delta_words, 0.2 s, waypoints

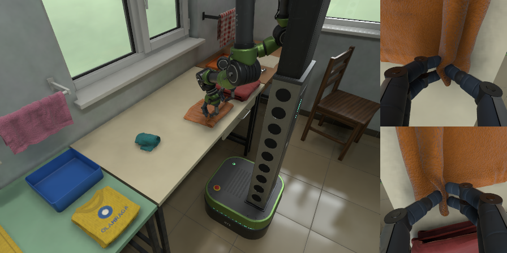R 198 764 1230, -15 98 10, -81 -18 56, 3, tips 0 -10 143, 12 10 145, -12 11 145. L 88 764 1069, -14 98 10, 81 18 -56, 2, tips 0 9 143, 12 -11 145, -12 -10 145. Base. Camera 979, -2 62 78, 100 3 0

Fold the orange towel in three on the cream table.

R left 18 down 4 away 12 tipnear 1 tipright 2 close 3t500521489i500483492m500482492 L left 19 down 4 away 13 tipnear 1 tipright 1 close 2t500479488i500518491m500516492 B500500500
